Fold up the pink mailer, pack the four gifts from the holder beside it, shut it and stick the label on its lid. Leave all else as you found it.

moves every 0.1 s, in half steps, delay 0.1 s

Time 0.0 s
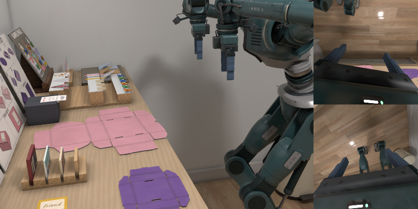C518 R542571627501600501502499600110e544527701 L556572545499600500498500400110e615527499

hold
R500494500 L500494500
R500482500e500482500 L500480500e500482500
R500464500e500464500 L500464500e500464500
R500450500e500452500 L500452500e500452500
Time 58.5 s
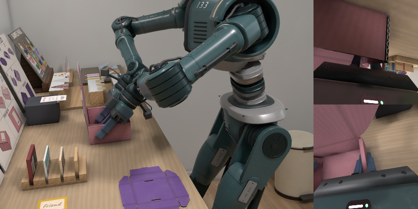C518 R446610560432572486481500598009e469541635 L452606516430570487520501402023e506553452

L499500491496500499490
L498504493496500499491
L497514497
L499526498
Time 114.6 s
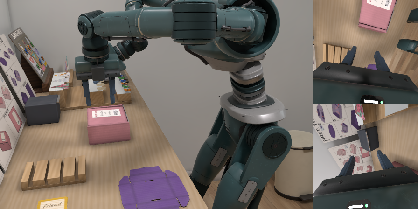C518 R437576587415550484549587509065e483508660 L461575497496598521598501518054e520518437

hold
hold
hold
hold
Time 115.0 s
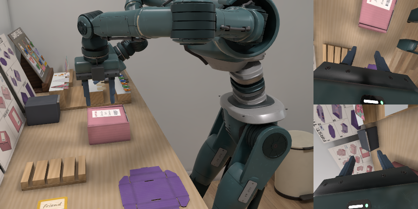C518 R437576587415550484549587509065e483508660 L461575497496598520598500518054e519518437

hold
hold
hold
hold
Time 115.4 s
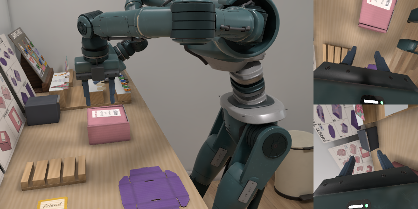C518 R437576587415550484549587509065e483508660 L460575497496598520598500518054e519518437

hold
hold
hold
hold
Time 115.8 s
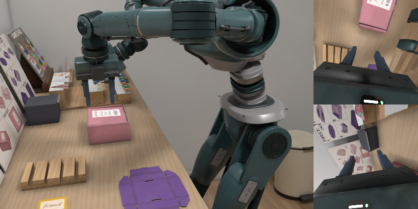C518 R437576587415550484549587509065e483508660 L460575497496598520598500518054e519518437

done
